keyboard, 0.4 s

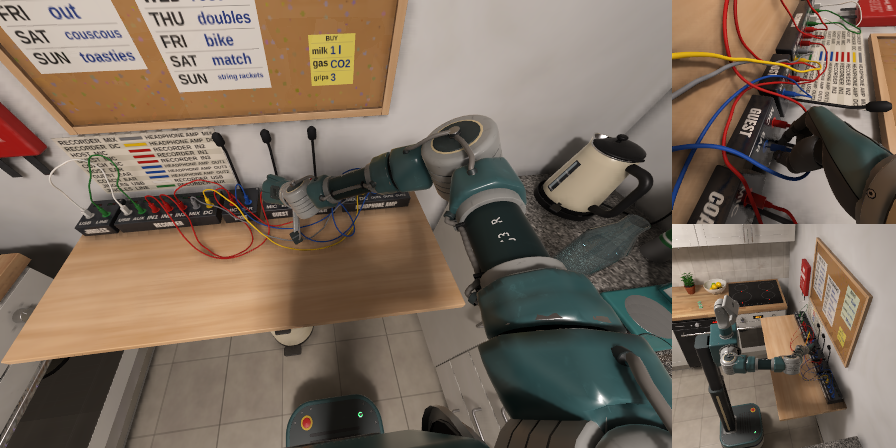R -158 528 537, 10 64 77, -99 0 13, 0, tips 14 37 125, 16 58 126, 7 44 64, -10 43 56, -22 41 51. Base. Head -7 52. Camera 1526, 0 79 62, 100 0 0

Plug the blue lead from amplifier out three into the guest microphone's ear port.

> d2 f7 i1 j5 thumb 2 16 -10 index 3 -15 -10
